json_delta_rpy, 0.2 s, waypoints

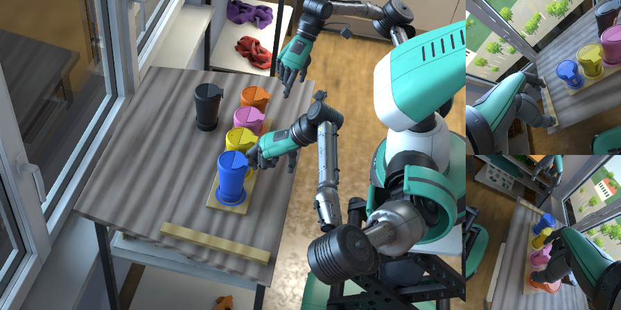R 392 -186 252, 0 0 -100, 36 93 0, 47, tips 15 4 124, 15 89 126, 6 44 74, -10 40 66, -21 39 60. L 393 123 248, -3 1 -100, -100 -2 3, 70, tips 15 -4 125, 24 -89 125, 6 -90 125, -10 -40 66, -22 -39 60. Base. Camera 312 1131 1333, 12 -68 -72, -97 -23 5

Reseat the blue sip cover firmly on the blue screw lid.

{"right": {"position": {"x": -0.2, "y": -0.2, "z": -0.1}, "thumb": {"thumb_x": 0.0, "thumb_y": 0.3, "thumb_z": -0.1}, "index": {"index_x": 0.0, "index_y": -0.7, "index_z": 0.0}, "middle": {"middle_x": 0.0, "middle_y": 0.1, "middle_z": -0.6}, "ring": {"ring_x": 0.0, "ring_y": -0.1, "ring_z": 0.4}, "little": {"little_x": -0.3, "little_y": 0.0, "little_z": -0.7}}, "left": {"position": {"x": -7.1, "y": 10.0, "z": 6.7}, "rotation": {"roll": 0.3, "pitch": 0.7, "yaw": 0.0}, "thumb": {"thumb_x": 0.1, "thumb_y": -0.1, "thumb_z": 0.0}, "index": {"index_x": 0.1, "index_y": -0.1, "index_z": 0.0}, "middle": {"middle_x": 0.0, "middle_y": -0.4, "middle_z": -0.1}, "ring": {"ring_x": 0.0, "ring_y": 0.3, "ring_z": -0.2}, "little": {"little_x": 0.2, "little_y": -0.1, "little_z": 0.0}}, "base": {"forward": -0.1, "left": 0.0, "turn_left": 0.0}}
